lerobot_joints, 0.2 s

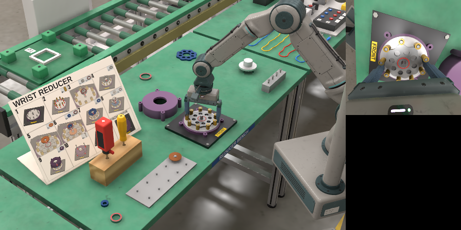R joints -42 39 7 99 -7 43 88, 416 391 40, 0 0 -100, 58 82 0, 108. Torso joints 533. Base. Camera -985 952 1152, 77 -24 -59, -30 -95 0
{"j1.pos": -42.2, "j2.pos": 38.7, "j3.pos": 7.5, "j4.pos": 99.4, "j5.pos": -7.0, "j6.pos": 42.6, "j7.pos": 88.4, "grip.pos": 99, "t1.pos": 533.1, "forward.pos": 0.0, "left.pos": 0.0, "turn_left.pos": 0.0}

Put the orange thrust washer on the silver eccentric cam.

{"j1.pos": -42.1, "j2.pos": 37.3, "j3.pos": 7.6, "j4.pos": 99.0, "j5.pos": -6.7, "j6.pos": 44.4, "j7.pos": 88.2, "grip.pos": 99, "t1.pos": 533.1, "forward.pos": 0.0, "left.pos": 0.0, "turn_left.pos": 0.0}
